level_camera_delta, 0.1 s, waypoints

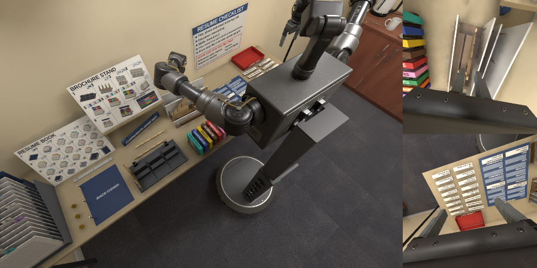R 523 754 1079, 0 100 0, -83 0 -55, 110. L -160 972 845, 0 100 0, -52 0 86, 22. Base. Camera 1184, -3 87 49, 100 3 0

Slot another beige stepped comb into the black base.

R500500501 L500543500 B500500500
